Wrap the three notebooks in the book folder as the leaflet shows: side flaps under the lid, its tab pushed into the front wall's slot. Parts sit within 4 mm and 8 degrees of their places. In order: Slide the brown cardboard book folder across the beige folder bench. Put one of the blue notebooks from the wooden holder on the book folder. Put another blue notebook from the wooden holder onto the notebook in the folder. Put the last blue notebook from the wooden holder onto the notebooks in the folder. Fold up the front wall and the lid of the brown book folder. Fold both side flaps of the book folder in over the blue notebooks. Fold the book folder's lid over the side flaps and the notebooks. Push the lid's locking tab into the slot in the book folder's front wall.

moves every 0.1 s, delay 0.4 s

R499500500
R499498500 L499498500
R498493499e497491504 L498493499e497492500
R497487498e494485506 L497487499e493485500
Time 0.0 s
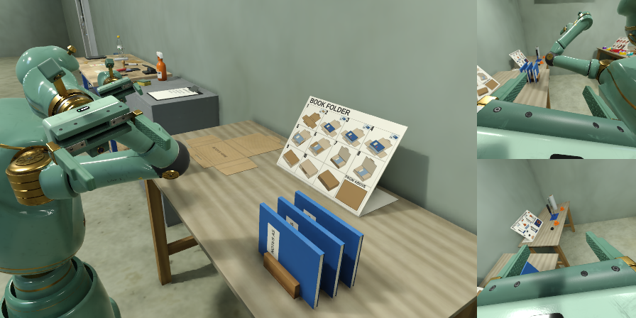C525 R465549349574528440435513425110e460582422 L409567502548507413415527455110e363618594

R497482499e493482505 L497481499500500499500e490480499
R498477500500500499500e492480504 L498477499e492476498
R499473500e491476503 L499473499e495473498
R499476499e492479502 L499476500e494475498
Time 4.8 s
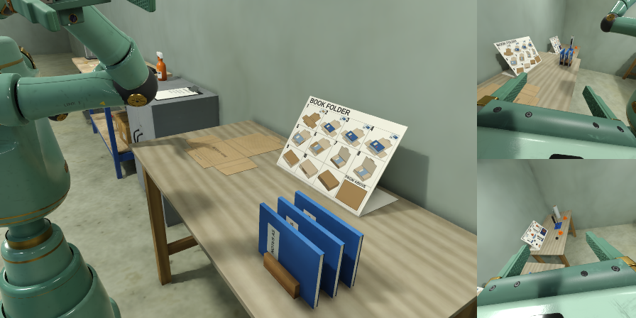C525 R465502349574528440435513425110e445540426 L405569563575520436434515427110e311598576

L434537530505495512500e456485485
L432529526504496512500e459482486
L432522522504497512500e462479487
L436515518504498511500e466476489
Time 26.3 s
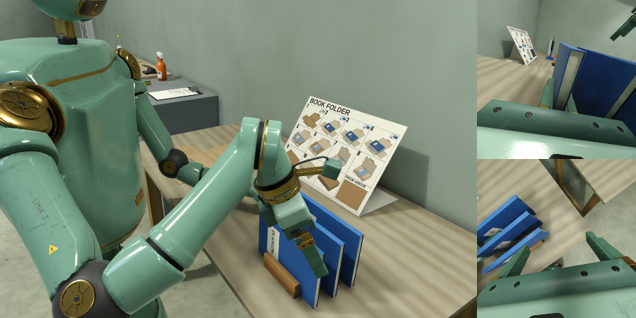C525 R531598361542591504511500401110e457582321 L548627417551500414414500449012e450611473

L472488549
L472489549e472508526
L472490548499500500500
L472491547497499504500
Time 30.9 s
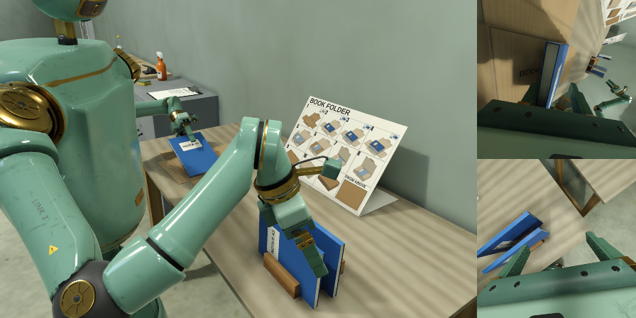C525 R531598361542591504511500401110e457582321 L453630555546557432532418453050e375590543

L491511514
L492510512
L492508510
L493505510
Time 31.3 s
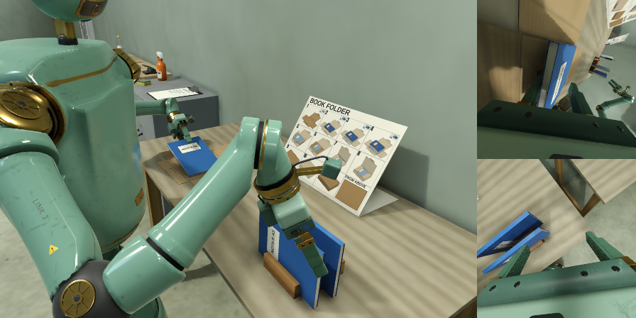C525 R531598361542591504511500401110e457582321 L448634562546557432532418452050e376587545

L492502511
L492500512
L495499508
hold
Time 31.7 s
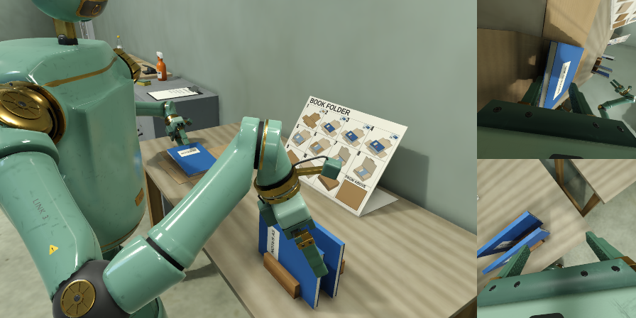C525 R531598361542591504511500401110e457582321 L445638567546557432532418453050e379585548

hold
hold
hold
L501500496
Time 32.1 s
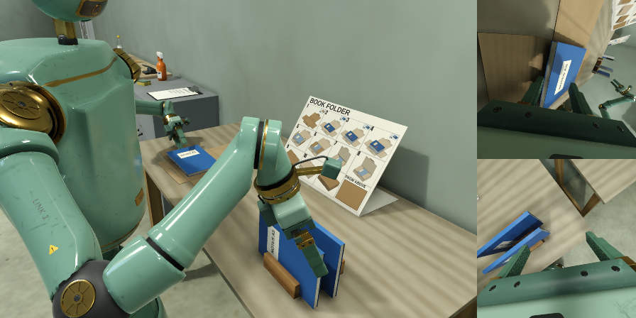C525 R531598361542591504511500401110e457582321 L442639572546557432532418453050e381583550

L503499492
L504499491
L504499491
L504500491500501500500
L503500492
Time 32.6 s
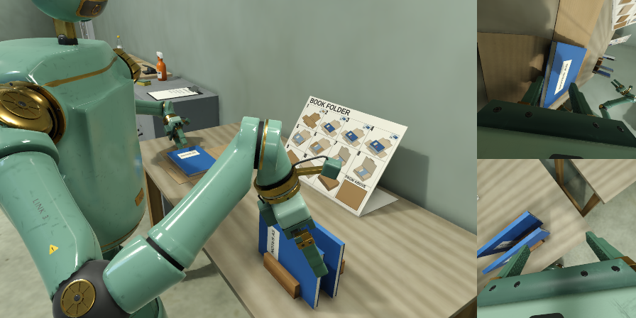C525 R531598361542591504511500401110e457582321 L442639571546557432532418452050e380584550

L502499495
L501499498
hold
hold
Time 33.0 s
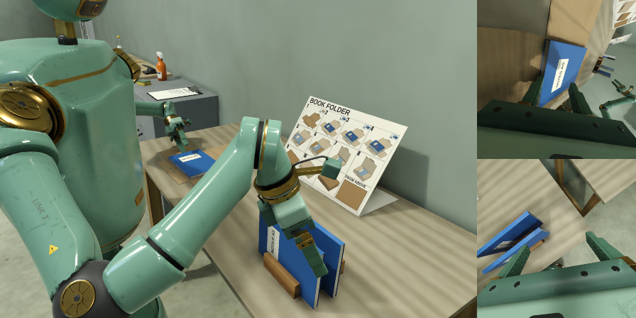C525 R531598361542591504511500401110e457582321 L444639567546558432532418452050e379585548

hold
L499494501502504499500e500498501
L497488501505508497500
L496486499508511495500
L496487495510513494460
L496492490511515494460
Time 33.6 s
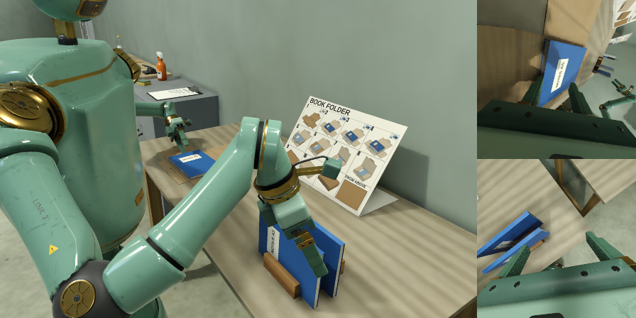C525 R531598361542591504511500401110e457582321 L445639566545558432532418452050e378585548

L496497486510515494460
L496500484510515494488
L496501483510515494500
L497501483510515494500
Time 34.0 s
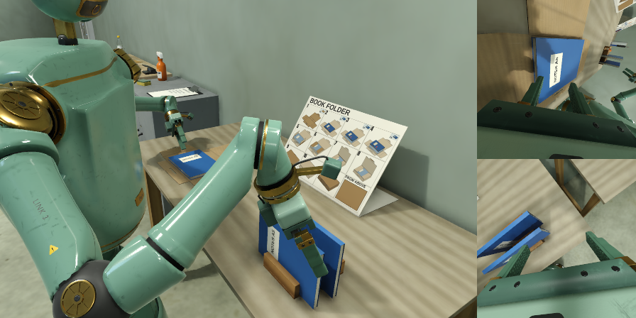C525 R531598361542591504511500401110e457582321 L443634565539563433519423439043e376582549

L496501484511515494500
L496500484511515494500
L496500484510515494500e491499493
L497500484510515494500
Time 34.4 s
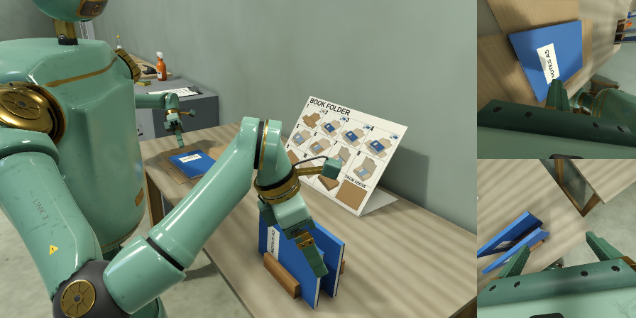C525 R531598361542591504511500401110e457582321 L442633559530571436497433425000e372579547

L497500484510514494500e492503491
L497500484510514494500e492504490
L498500484510515494500e492503491
L497501484511515494500e493502491
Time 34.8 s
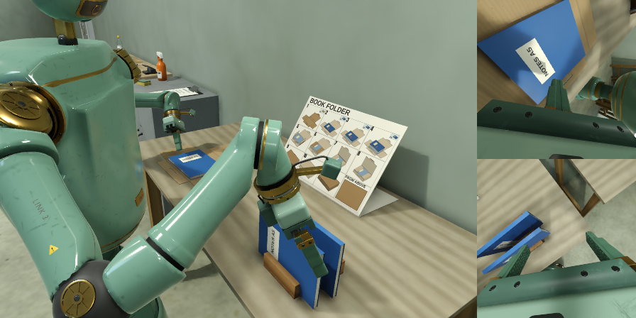C525 R531598361542591504511500401110e457582321 L440634552522579443474448419000e367578545

L497501484510515494500e492505488
L498500484510515494500e492504489
L498500485511515494500
L498500485510514494500
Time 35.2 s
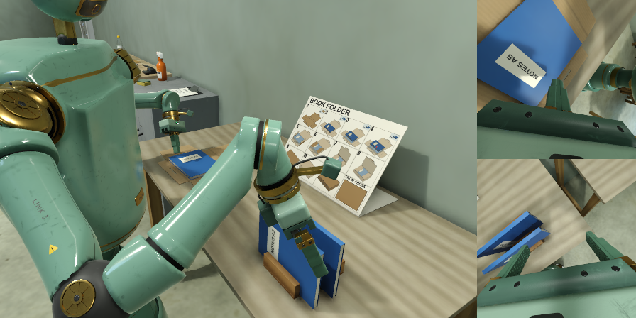C525 R531598361542591504511500401110e457582321 L439634546519585450455462419000e364579541

L498501485510514494500
L498508486510514494500
L498516487509513495500
L500523492505508497500
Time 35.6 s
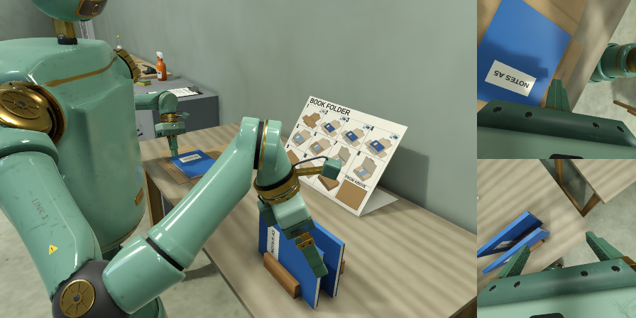C525 R531598361542591504511500401110e457582321 L439635539516591461435480427000e360580537

L501524498
L503515503
L505505505
L507500505
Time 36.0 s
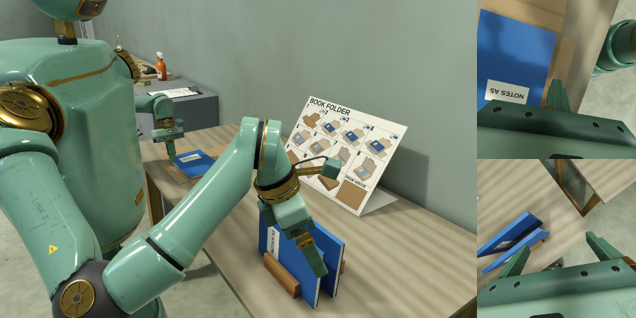C525 R531598361542591504511500401110e457582321 L438638532517595473418498442000e357578534

L508500504
L505500503
L501499501e500503498
L495498498
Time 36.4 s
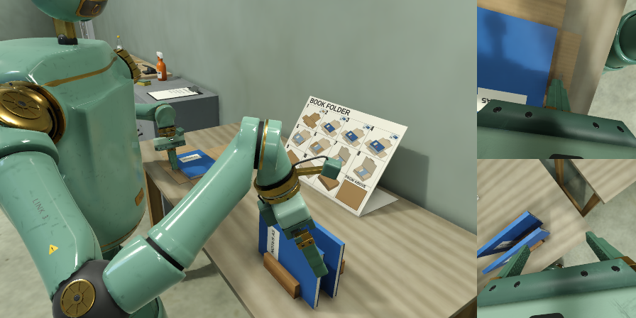C525 R531598361542591504511500401110e457582321 L439645533517595474417500444000e359581534

L492495495
L493482495
L496471497
L499478499
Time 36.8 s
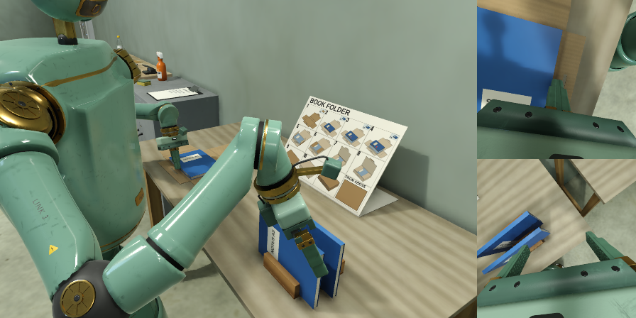C525 R531598361542591504511500401110e457582321 L441645534517595474417500444000e361582535

L500492500
L500499500500500500500
hold
hold
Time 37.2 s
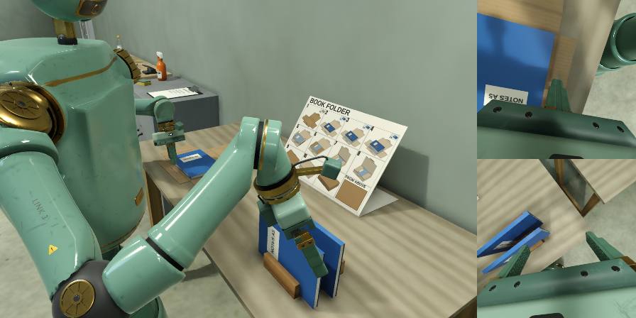C525 R531598361542591504511500401110e457582321 L439638532517595474417500444000e358578534

L500511500504500494516
L501521501507500489500
L500521500505500492500e492514474
L500516499
L501512500
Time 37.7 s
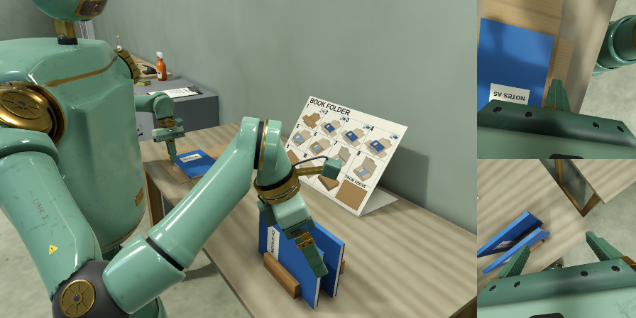C525 R531598361542591504511500401110e457582321 L439636532517595474417500444000e357578535

L500509501
hold
L500501499500500500506
L501501500
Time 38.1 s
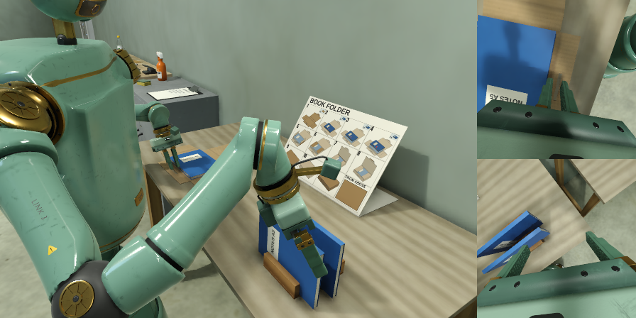C525 R531598361542591504511500401110e457582321 L439644532527594480418512445016e354582525

L501501501
hold
L501501501
hold
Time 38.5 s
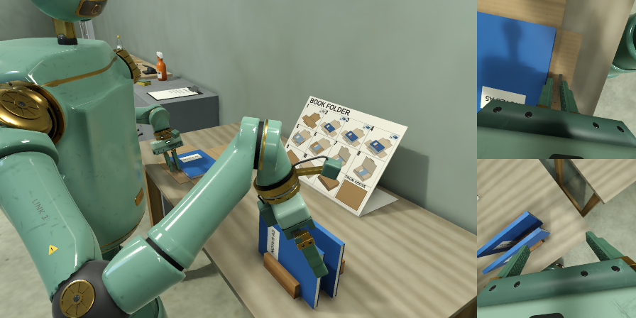C525 R531597361542591504511500401110e457582321 L439646532527594481418512445020e355583525

L501500501
L500496500
L498489499
L498478499
L498470499
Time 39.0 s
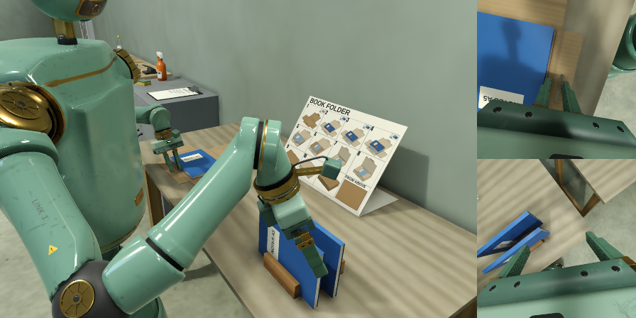C525 R531598361542591504511500401110e457582321 L439646532527594480418512444022e355583526

L500479499
hold
L500499500
hold
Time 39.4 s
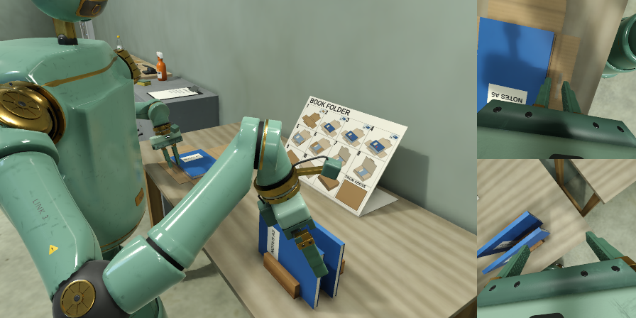C525 R531598361542591504511500401110e457582321 L439640532527594481418512445022e354581527

hold
hold
L502490498496501497514e499502496
L506481494491501495500e501509492
L516480480487501494500e507519493
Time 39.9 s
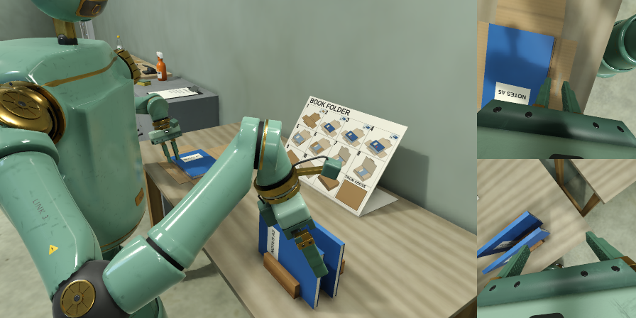C525 R531598361542591504511500401110e457582321 L439636532527594480418512444022e353578528

L527483467485501493500e515525498
L534485459485502493500e521528501
L537488456486502493500
L537489455487501493500
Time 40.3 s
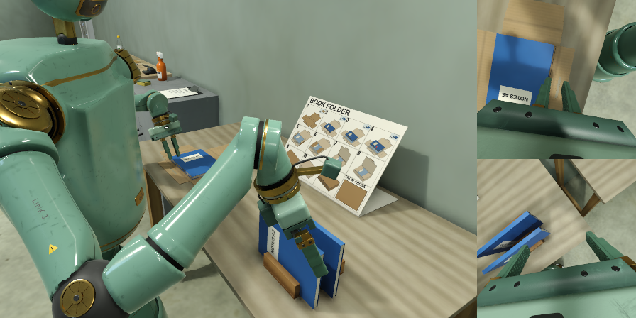C525 R531597361542591504511500401110e457582321 L441631530531591472418511444024e353580526

L536489455486501493500e527527499
L537491455486501493500
L537493456486502493500
L537494456486501492500
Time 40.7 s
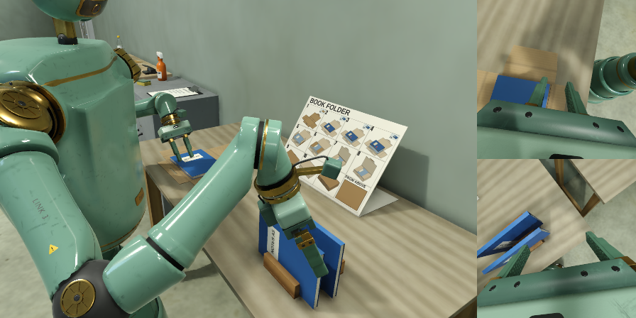C525 R531598361542591504510500401110e457582321 L455625512539579454417508444036e361591526

L536495455486501492500e531529475
L536497455487501493500e532527471
L536499456487501493500e531524469
L536502456487501493500e530520467
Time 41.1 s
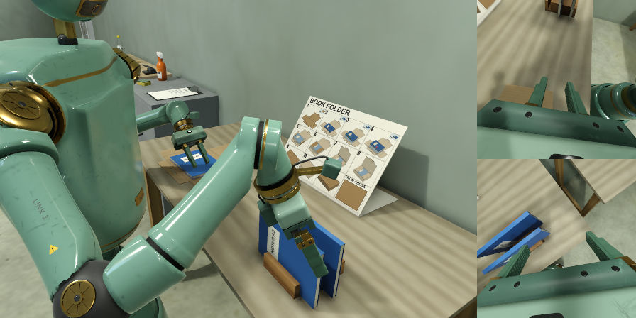C525 R531598361542591504511500401110e457582321 L470622496544566440417506445036e375603525

L536503456487501493500e529517465
L536504456487501493500e529514464
L535506457487501493500e528511464
L535507457487501494500e528507464
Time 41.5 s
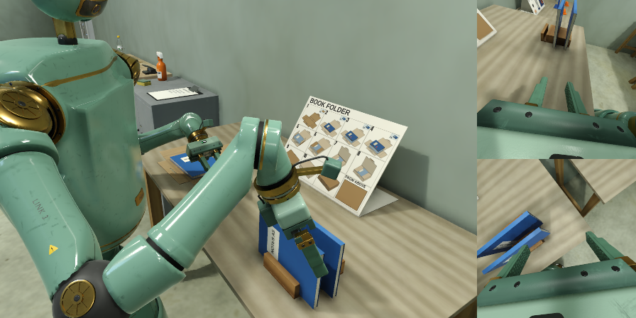C525 R531598361542591504510500401110e457582321 L487621474550546426416504446036e388615514

L535508458487501494500e529504465
L534509458488500494500e531502466
L533509459488500494500e531500474
L527507466490500495500e528499486
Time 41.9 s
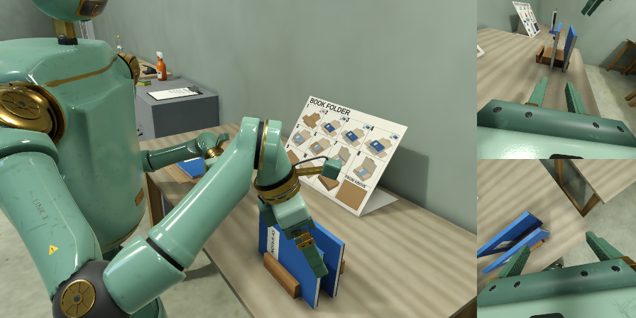C525 R531598361542591504510500401110e457582321 L503623456551525418415502447036e401621499

L519506477493500496500e521498494
L509504488e511499498
L502502496
hold
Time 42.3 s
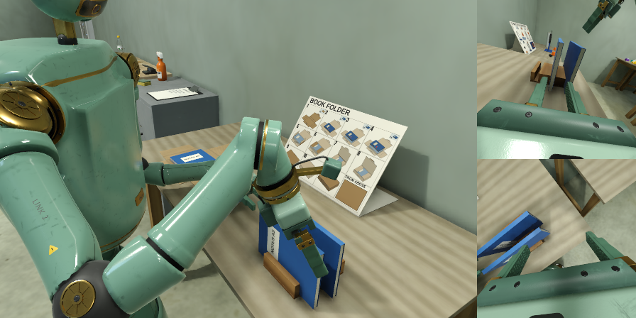C525 R531598361542591504511500401110e457582321 L516626440551507414414500449036e415622486

hold
hold
L507499488
L514499476e517497494
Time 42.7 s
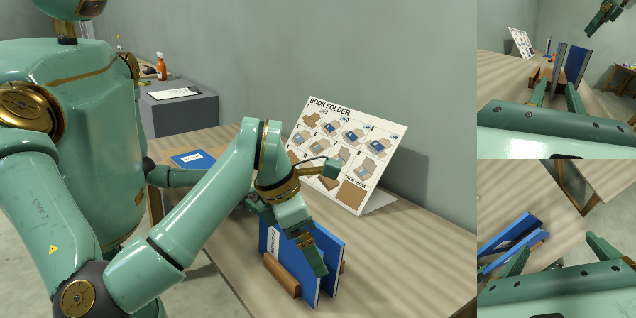C525 R531598361542591504511500401110e457582321 L522627434551500414414500449036e421622485

L518499468e522496494
L519499466500500500500e524495493
L519498464e526493489
L519499466e526491489
L515500473e521492490
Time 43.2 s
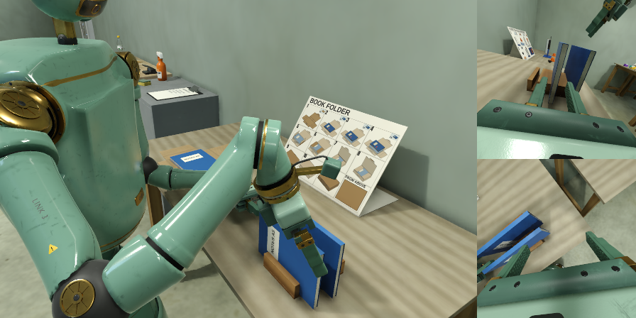C525 R531597361542591504510500401110e457582321 L525627429551500414414500449036e424621483

L510500482
L504499492
hold
hold
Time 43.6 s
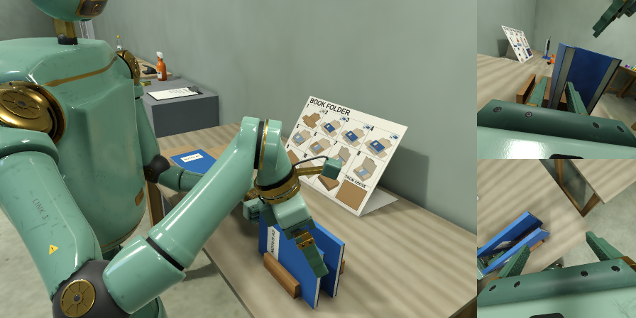C525 R531598361542591504510500401110e457582321 L534627414551499414414500449036e435618479

L500500500500500500464
hold
hold
hold
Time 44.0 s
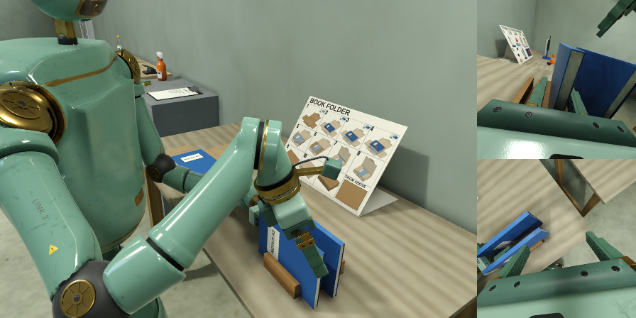C525 R531598361542591504511500401110e457582321 L536627409551499414414500449036e439616477

hold
hold
L493495512
L485491525
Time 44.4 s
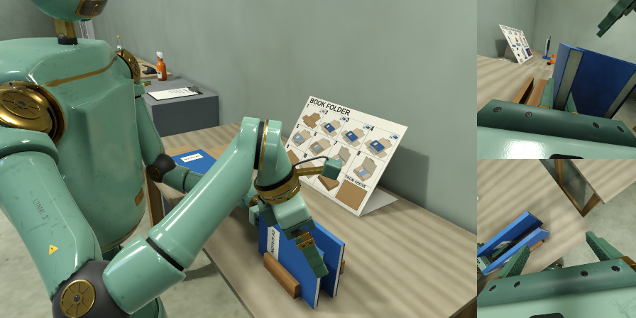C525 R531598361542591504511500401110e457582321 L536627409551500414414500449011e439616477

L478488537
L474488544
L473488547e469507531
L472488548e469505530
L472489548e470502531
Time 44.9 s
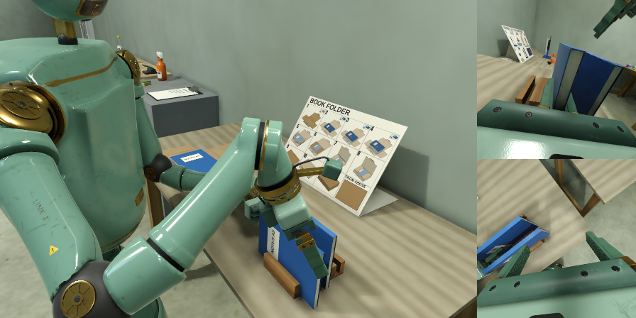C525 R531598361542591505511500401110e457582321 L533625414551501414414500449012e435618481

L473489548499500500500e470499531
L473490548497499504500e470496528
L474492548495498509500e470495526
L477495545494497513500e471494522
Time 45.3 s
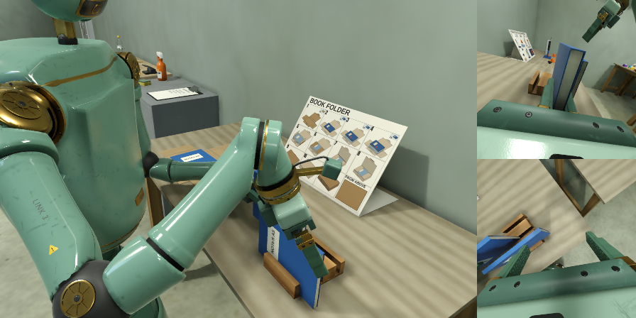C525 R531598361542591505511500401110e457582321 L520620437551501414414500449012e422622495

L479497542493497516500
L480497540492496517500
L479497540492496517500
L479497540493496517500
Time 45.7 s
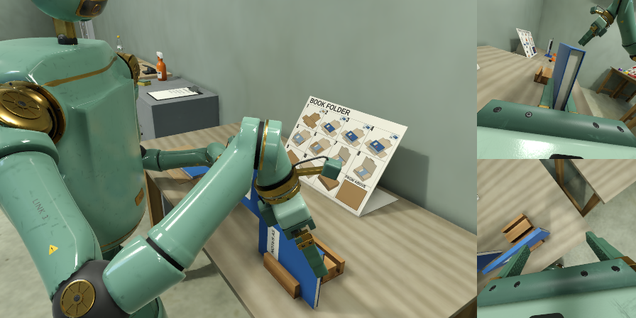C525 R531598361542591505511500401110e457582321 L510617454552502415415493448012e408620507

L480498541493496517500e477488515
L479498541492496518500e478488513
L479499541492496518500
L479500542493496517500
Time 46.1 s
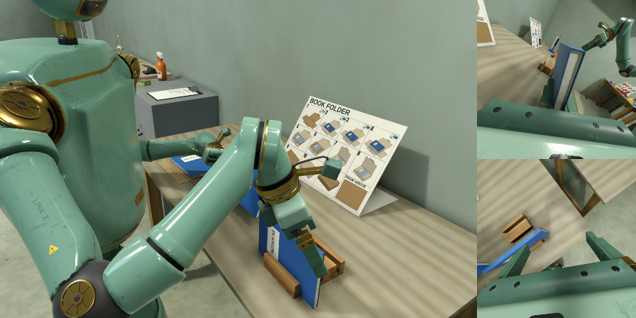C525 R531598361542591504511500401110e457582321 L499616474556508418425464445012e397616516

L478501543493496517500
L477502544493495518500
L477503545492495518500
L476505546492496517500
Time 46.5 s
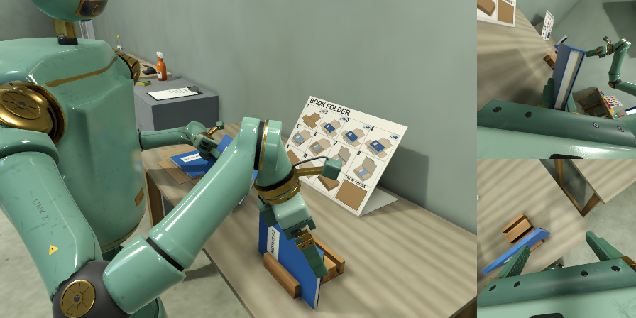C525 R531598361542591504511500401110e457582321 L490616491558514420441440446012e387611523

L476506547493496517500e489482515
L475507547493495518500
L474508548493495518500
L473509549493496518500
